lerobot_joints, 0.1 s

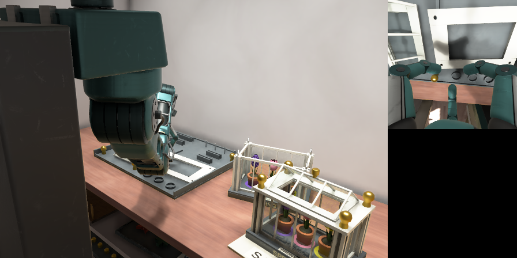R joints -36 46 82 18 -89 160, 519 359 91, 1 3 -100, -47 -88 -3, 48, tips 0 -33 138, 28 16 136, -28 16 136. Torso joints 588. Base. Camera -274 -434 573, 74 58 -34, 62 -78 2
{"j1.pos": -35.6, "j2.pos": 45.6, "j3.pos": 81.9, "j4.pos": 17.5, "j5.pos": -89.0, "j6.pos": 159.7, "grip.pos": 32, "thumb_x.pos": 0.0, "thumb_y.pos": -32.5, "thumb_z.pos": 137.9, "index_x.pos": 27.5, "index_y.pos": 15.9, "index_z.pos": 135.9, "middle_x.pos": -27.6, "middle_y.pos": 15.9, "middle_z.pos": 136.4, "t1.pos": 587.7, "forward.pos": 0.0, "left.pos": 0.0, "turn_left.pos": 0.0}

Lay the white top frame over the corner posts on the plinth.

{"j1.pos": -38.0, "j2.pos": 44.6, "j3.pos": 77.6, "j4.pos": 18.4, "j5.pos": -83.8, "j6.pos": 157.7, "grip.pos": 33, "thumb_x.pos": 0.0, "thumb_y.pos": -32.3, "thumb_z.pos": 137.5, "index_x.pos": 27.8, "index_y.pos": 16.1, "index_z.pos": 136.2, "middle_x.pos": -27.6, "middle_y.pos": 16.5, "middle_z.pos": 136.6, "t1.pos": 587.7, "forward.pos": 0.1, "left.pos": 0.0, "turn_left.pos": 0.0}
